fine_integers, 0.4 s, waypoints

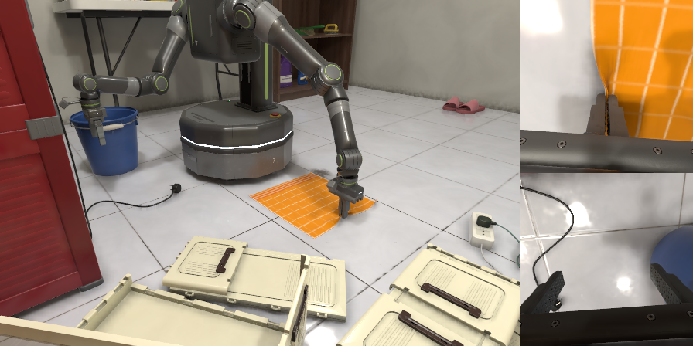R 581 -95 230, 0 0 -100, 0 -100 0, 110. L -7 643 14, 0 0 -100, 0 -100 0, 3. Camera 820 1244 634, -55 -72 -42, -79 61 -1
58105,-9535,22979,31390,-9,-48,11000,-736,64333,1392,31410,-13,-75,269

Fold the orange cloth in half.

58117,-9533,22986,31388,-8,-51,11000,-733,64977,1508,31440,0,-53,44
